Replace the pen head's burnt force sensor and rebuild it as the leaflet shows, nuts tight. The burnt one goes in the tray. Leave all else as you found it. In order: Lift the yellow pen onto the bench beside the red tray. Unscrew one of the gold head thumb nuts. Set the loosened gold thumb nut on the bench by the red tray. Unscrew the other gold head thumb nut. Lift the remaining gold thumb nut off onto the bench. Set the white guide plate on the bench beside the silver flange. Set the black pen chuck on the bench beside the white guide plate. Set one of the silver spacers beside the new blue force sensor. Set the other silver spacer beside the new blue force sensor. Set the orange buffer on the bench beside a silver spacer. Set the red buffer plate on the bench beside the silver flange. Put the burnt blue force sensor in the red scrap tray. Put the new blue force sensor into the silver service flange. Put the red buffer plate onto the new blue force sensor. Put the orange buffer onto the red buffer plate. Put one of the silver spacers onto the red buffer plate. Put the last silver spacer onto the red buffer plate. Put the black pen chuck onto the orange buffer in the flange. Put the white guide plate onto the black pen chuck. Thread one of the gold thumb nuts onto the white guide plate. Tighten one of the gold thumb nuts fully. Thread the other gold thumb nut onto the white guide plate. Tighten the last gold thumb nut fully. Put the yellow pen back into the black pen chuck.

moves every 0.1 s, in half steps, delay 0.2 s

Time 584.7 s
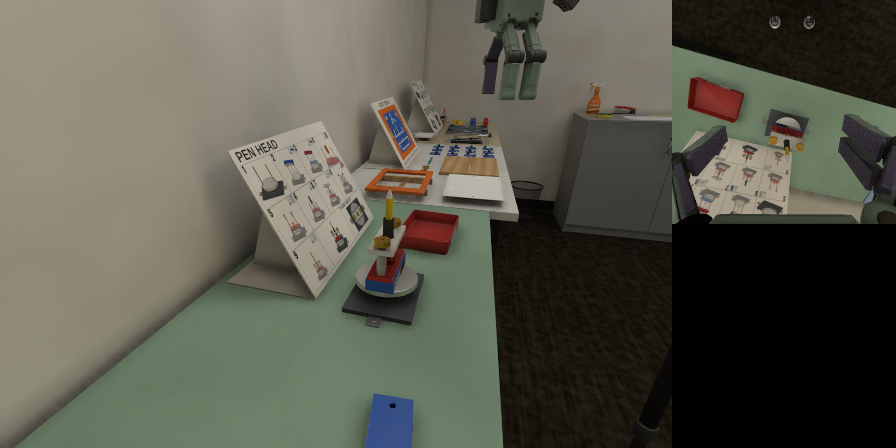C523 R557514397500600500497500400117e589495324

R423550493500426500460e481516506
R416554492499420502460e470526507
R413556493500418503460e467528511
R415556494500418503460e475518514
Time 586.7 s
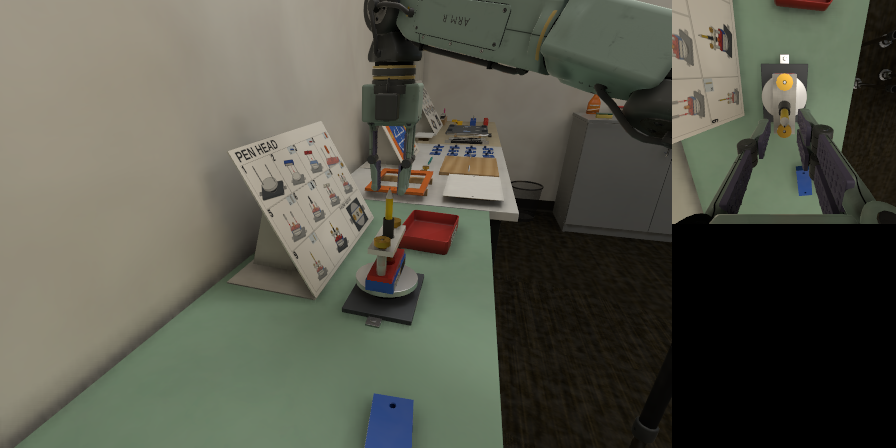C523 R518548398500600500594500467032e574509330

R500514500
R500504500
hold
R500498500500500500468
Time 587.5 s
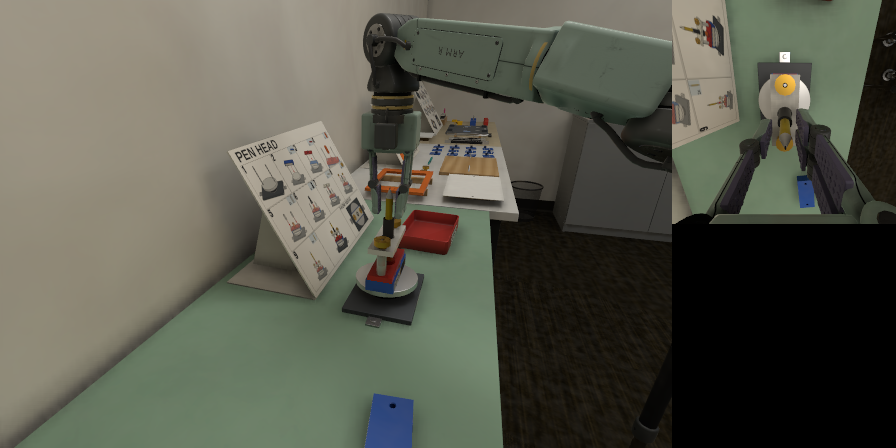C523 R518555398500600500595500467024e574511329

hold
hold
hold
hold
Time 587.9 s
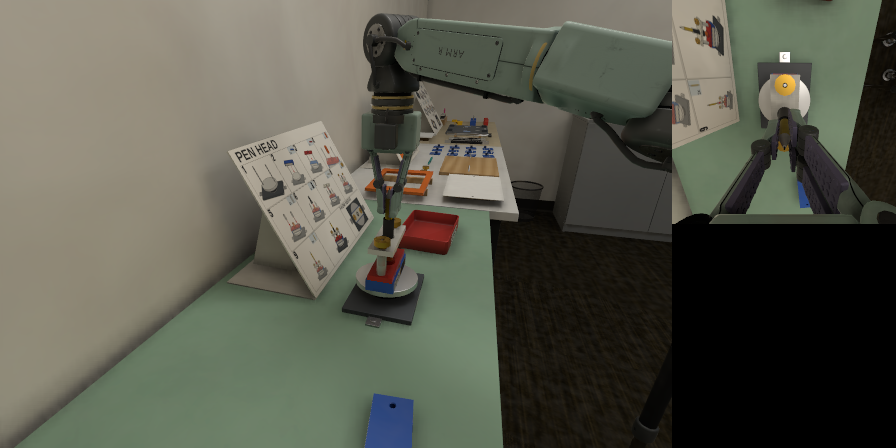C523 R518555398500600500595500467009e574511329

hold
R500486500
R500468500
R500440500
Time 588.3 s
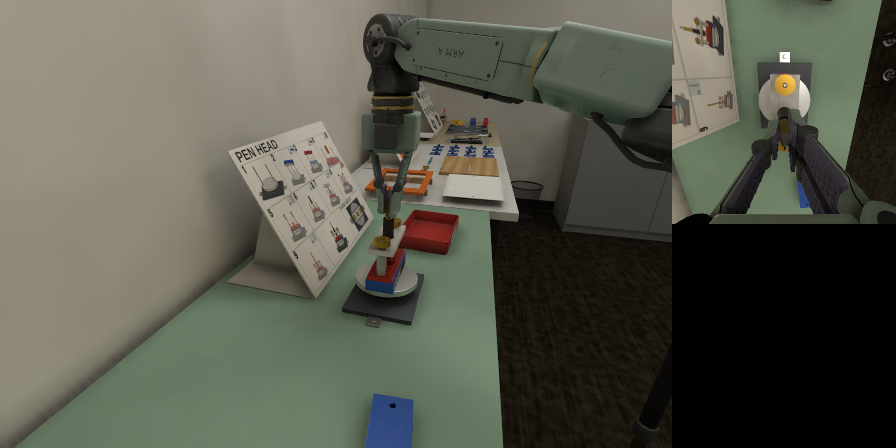C523 R518554398500600500595500467009e574511329

R502418501
R501404508
R503408520
R503434540
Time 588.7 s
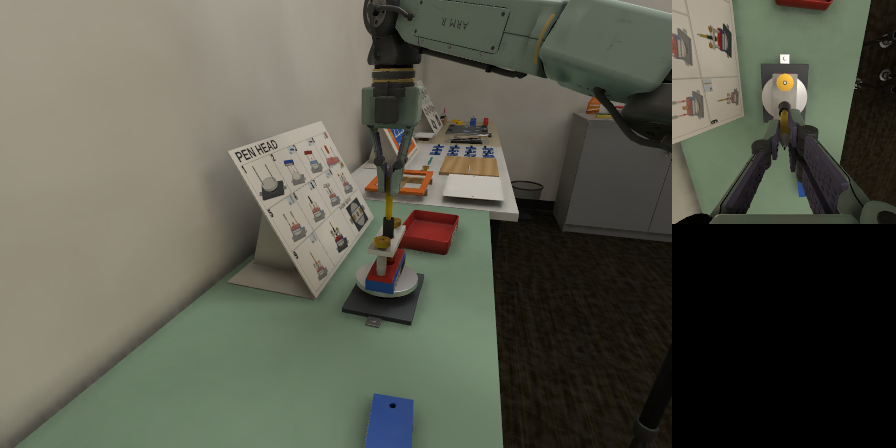C523 R518540398500600500595500467009e575504334

R504470558
R506512572
R508544580
R506562579
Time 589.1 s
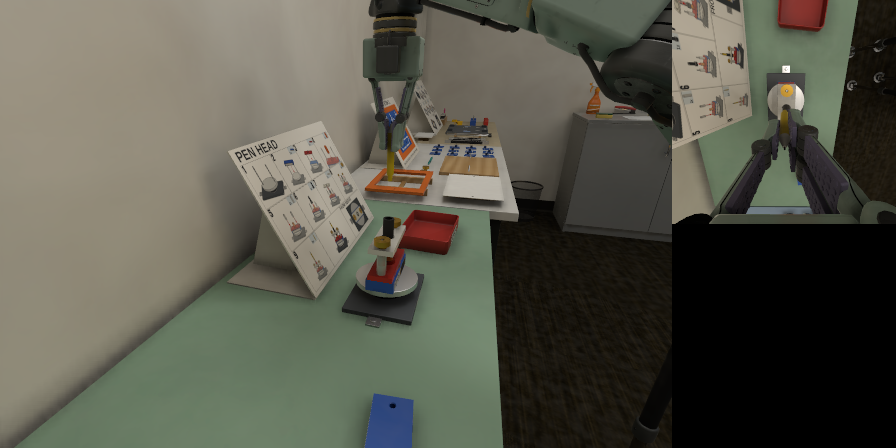C523 R519529408500600500595500467009e572500344

R506568579
R506570576
R506572579
R507570578
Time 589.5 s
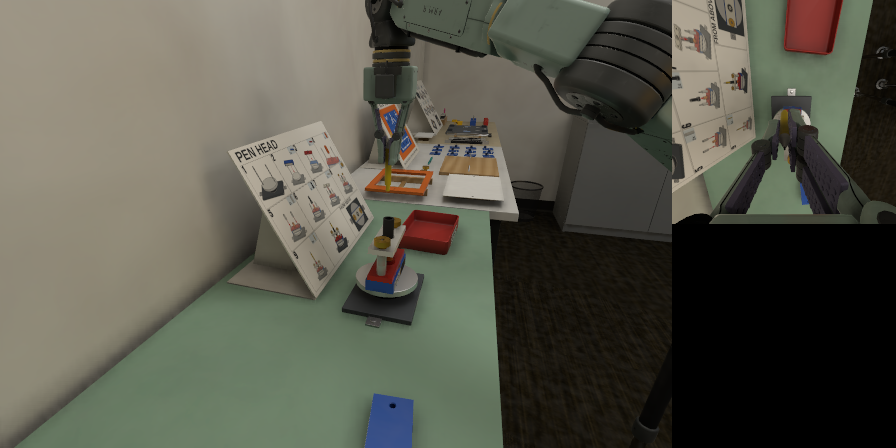C523 R521542425500600499595499467009e566505353

R507568578
R508568576
R507570575
R505574571
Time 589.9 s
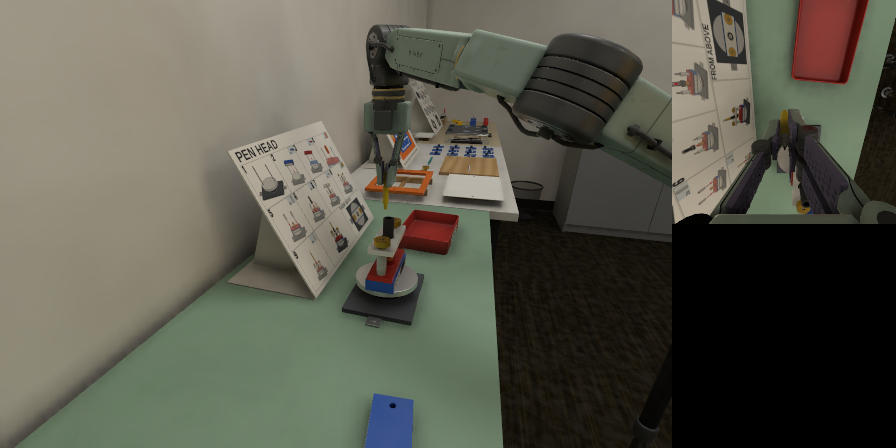C523 R522557442501600499595499467009e561512364

R504576562
R503572542
R502560524e493520512
R501540508
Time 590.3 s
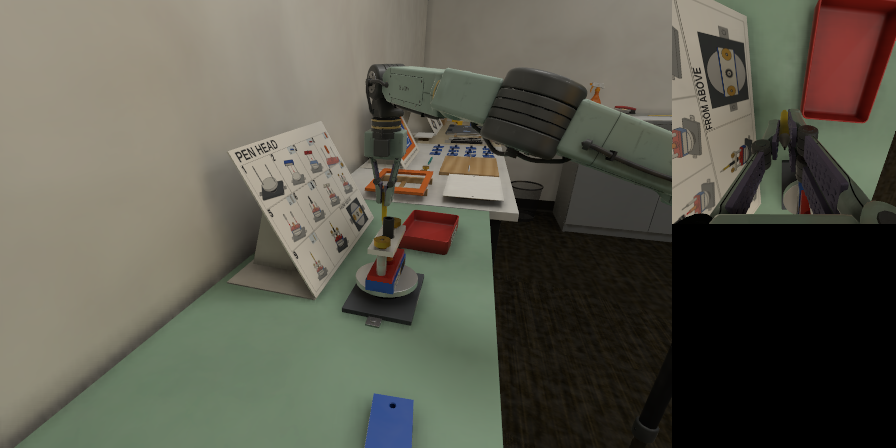C523 R523574457501600499595499467009e557519374

R499524502
R498510499
hold
hold
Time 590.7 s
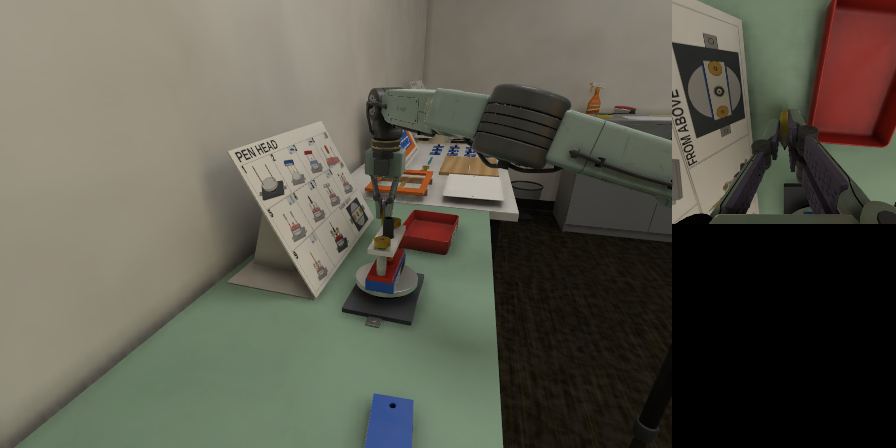C523 R523581459500600500595500467009e556521375

R500502500500500500523
R500500500
R498488499
R498468499
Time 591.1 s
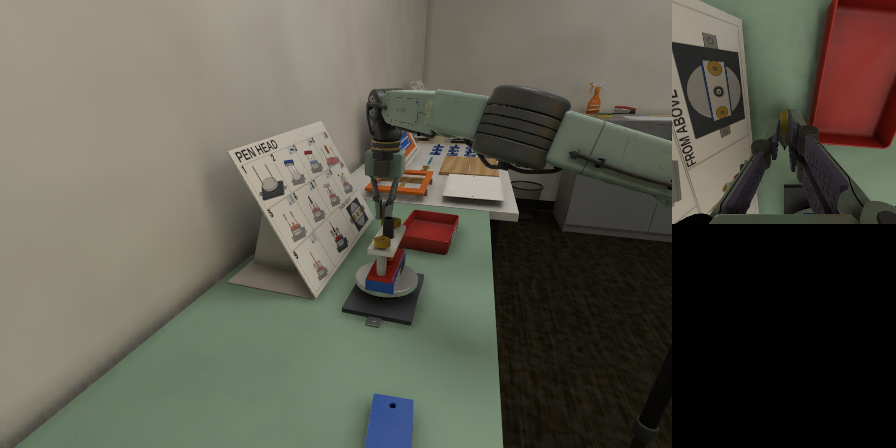C523 R524582459500600500595500467014e556521374

R501440498
R502422497500504500500
R500420483500522500500
R498432466500542500500
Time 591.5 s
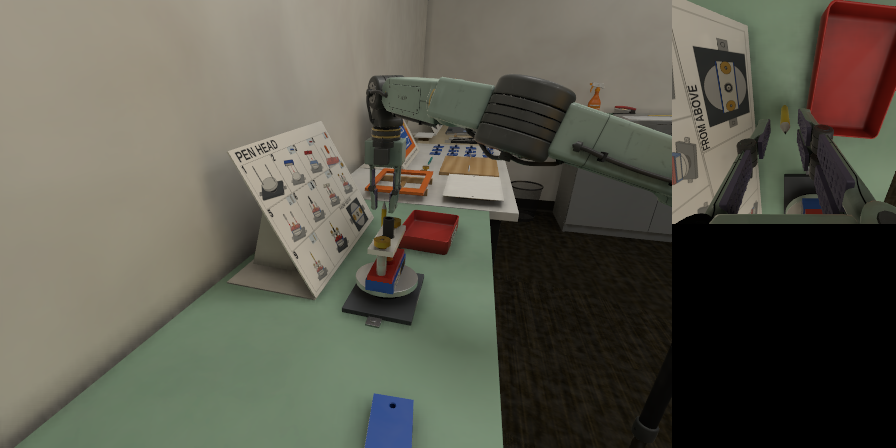C523 R524570458500600500594500466032e558516375

R497452443500568500500
R499470427498590499500
R498480422498598499500
R498482419500602500500
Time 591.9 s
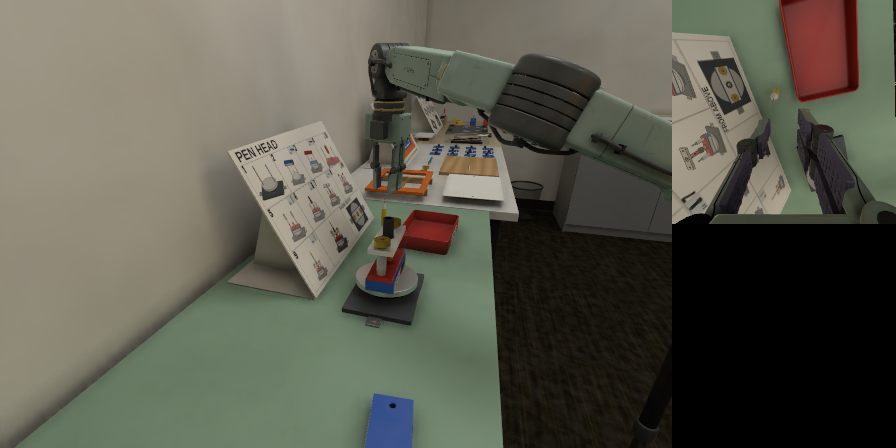C523 R523559447500600500569500427032e560513366

R498482419500602500500
R497484420498600499500
R497484420497600500500
R500484420497600500500
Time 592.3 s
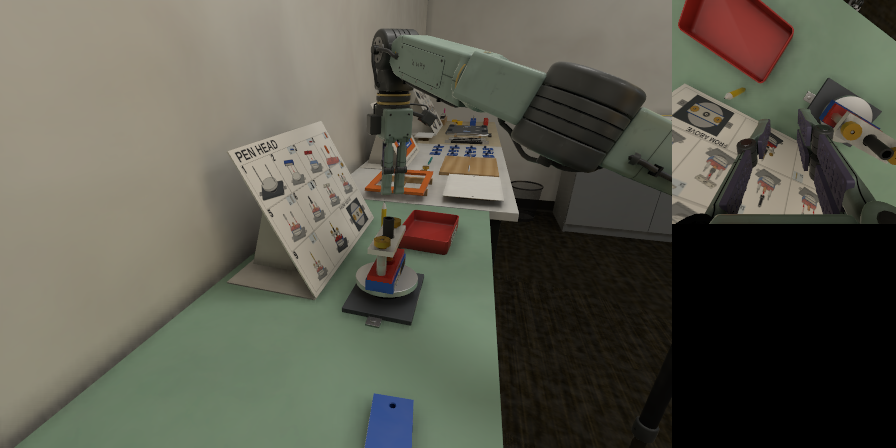C523 R523555430500600501499501400032e561517350

R500486423498596499500
R498490429498590499500e520506450
R498500449498566499500e521492461
R500506470498540499500e515492476
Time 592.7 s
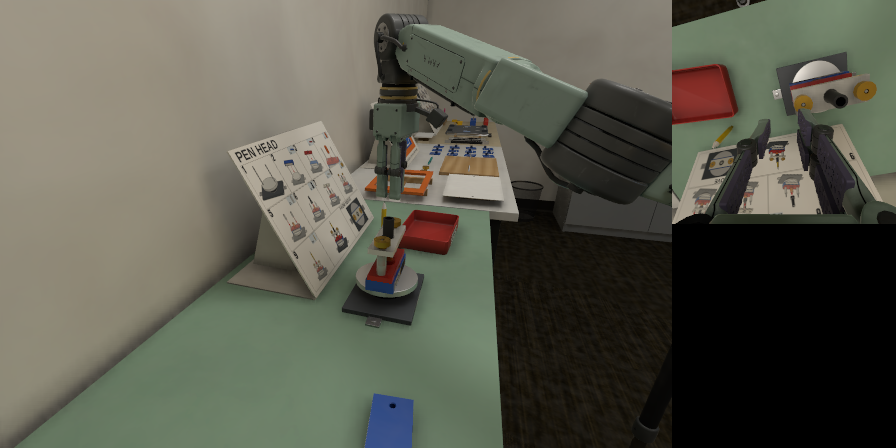C523 R523552413499600501434500425032e565520338

R498506486498520499500e506500489
R498504496e502500497
hold
hold
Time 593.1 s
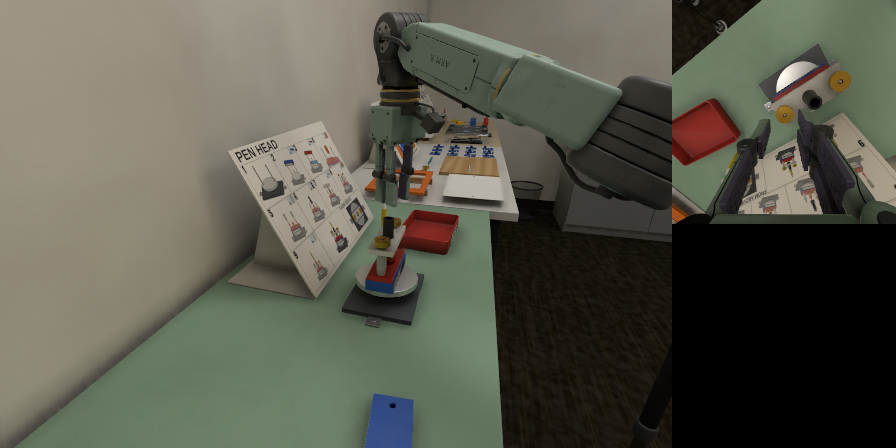C523 R522553409500600500421500439032e567519335

R500514500
R501530498
R501542498
R500544500
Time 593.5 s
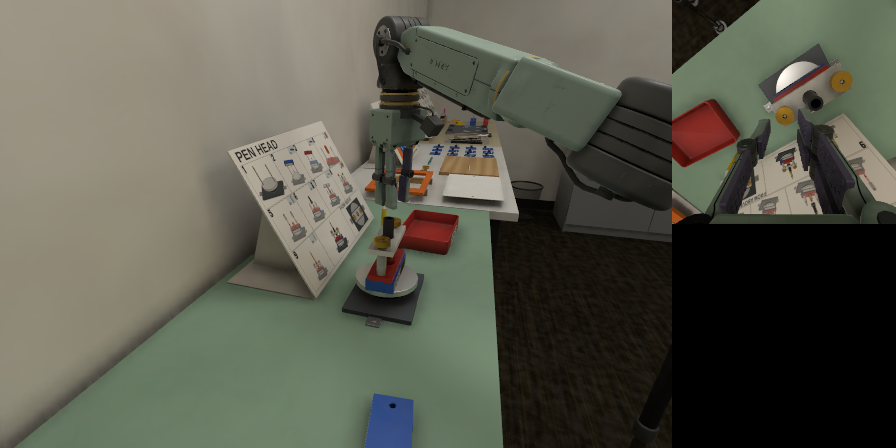C523 R522555409500600500421500439032e567519335

R499536502
R500526500500500500468
R502514501
hold
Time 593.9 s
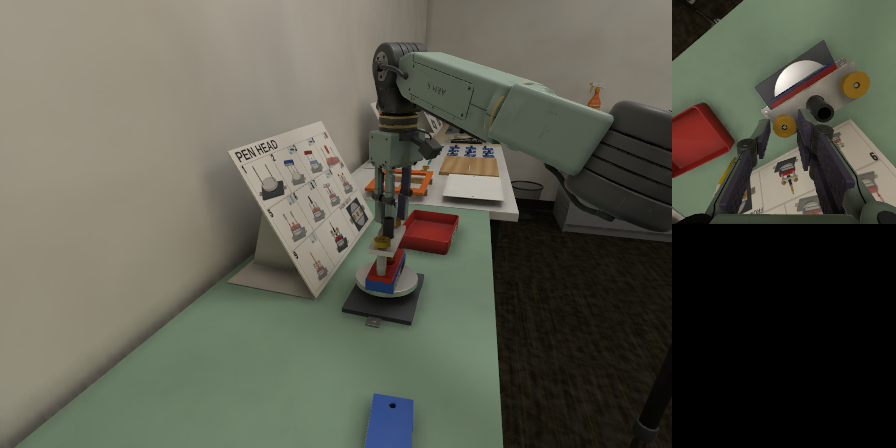C523 R522563409500600500421500439032e566524333

hold
hold
hold
R502500501500492500500
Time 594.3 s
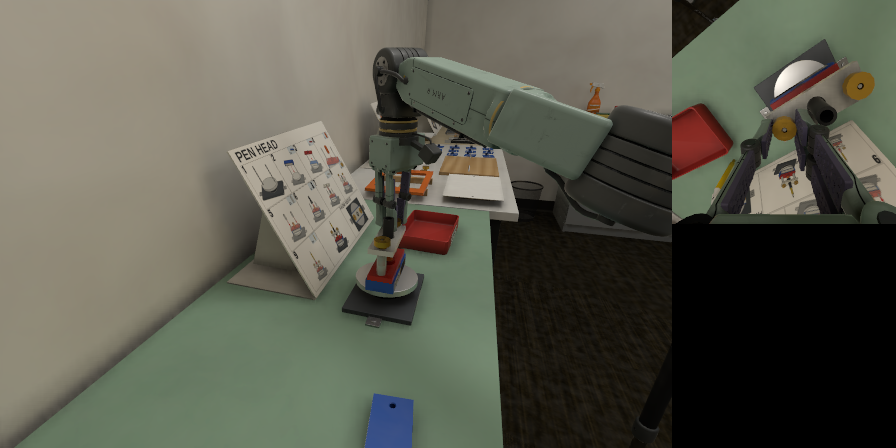C523 R522565409500600500421500439026e566525333

R500500500500452500500
R500500500500406500500
R500500500500382500500
R500500500500378500500
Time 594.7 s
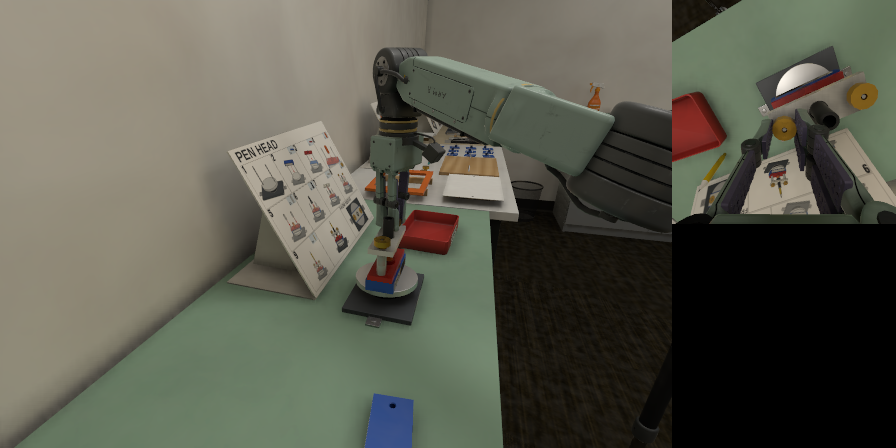C523 R522565409500600500447500415025e567523333

R500500500502382501500
R500500500502378501500
R500500500500378500500
R500500500500380500500e508478503
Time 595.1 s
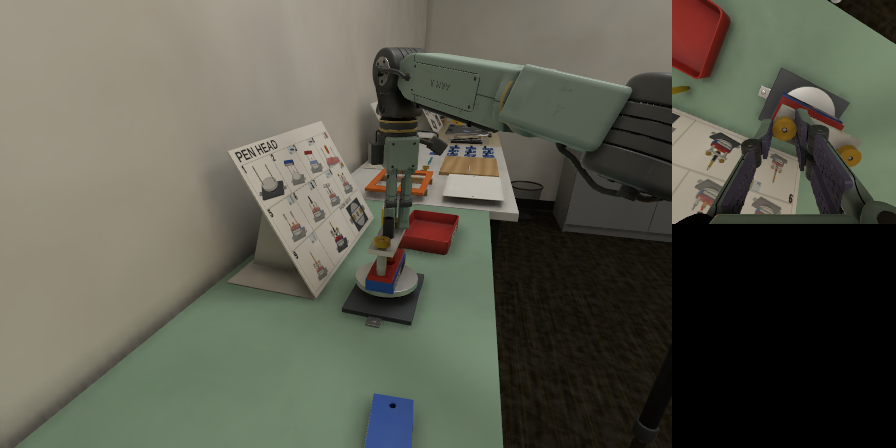C523 R522565409499600500533500406025e569517332

R500500500500382500500e503492500
R500500500500382500500e503496500
R500500500502380501500e500502500
R500500500502378501500
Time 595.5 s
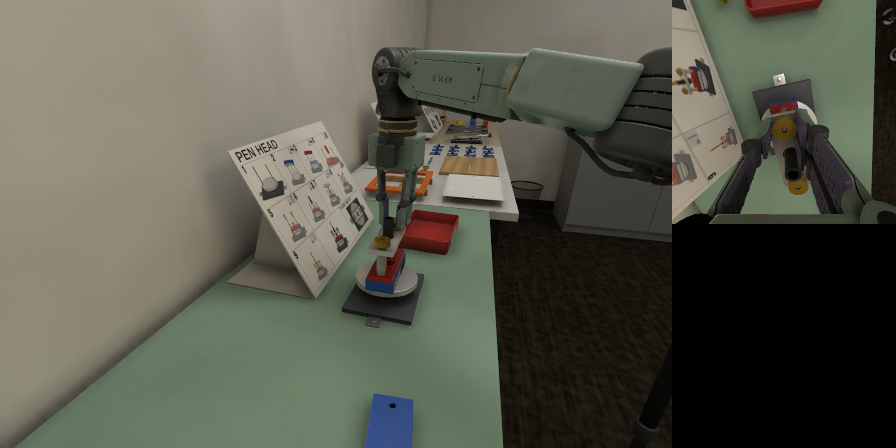C523 R522565409500600500594500466025e570513333

R500500500502382501500e500502497
R500500500500380500500
R500500500500382500500e498504499
R500500500500380500500e500504497
